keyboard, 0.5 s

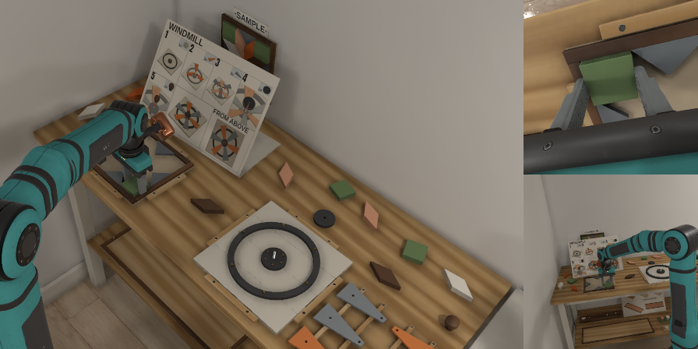R -266 1148 1074, 0 100 0, -72 0 69, 53. Camera 1176, 5 71 70, 100 -7 0

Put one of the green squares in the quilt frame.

> z15
